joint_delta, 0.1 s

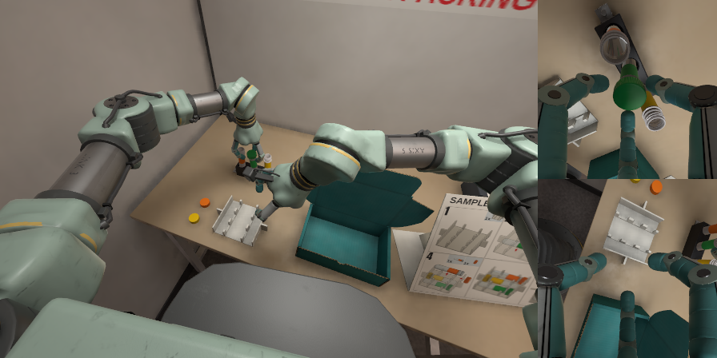R joints 85 20 -88 126 -132 80 -78, 385 76 241, 13 48 -87, 96 -27 0, 51, tips 0 -34 147, 29 17 146, -29 17 146. L joints 84 25 -96 65 -121 89 9, 642 184 137, 11 -2 -99, 99 -10 11, 46, tips 0 31 146, 27 -15 147, -27 -15 146. Torso joints 436. Base. Camera 103 16 667, 63 12 -77, 19 -98 0

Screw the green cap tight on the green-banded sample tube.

R502500502500503501500501t500500500i500500500m500500500 L476503557502447541842499t500500500i500500500m500500500 T498 B500500500
